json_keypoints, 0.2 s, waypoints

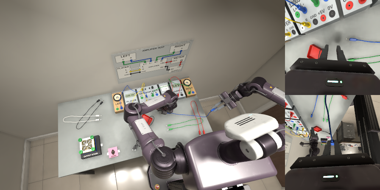R 335 -220 1095, -18 72 -67, -95 -30 -7, 11. L 463 84 896, 22 15 -96, -35 -91 -23, 27. Base. Camera 42 317 2067, 44 -9 -89, -19 -98 0
{"right": {"points": [357.0, -306.2, 1175.5, 350.0, -215.3, 1095.9, 320.7, -224.6, 1093.9]}, "left": {"points": [436.0, 65.3, 1011.4, 454.7, 62.5, 890.6, 470.9, 105.1, 901.2]}, "base": [0.0, 0.0, 0.000]}

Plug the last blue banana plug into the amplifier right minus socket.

{"right": {"points": [347.0, -335.5, 1145.2, 334.8, -246.7, 1064.8, 315.8, -252.8, 1063.5]}, "left": {"points": [438.3, 35.6, 1006.6, 446.4, 42.3, 884.8, 477.9, 74.4, 897.7]}, "base": [0.0, 0.1, 0.000]}
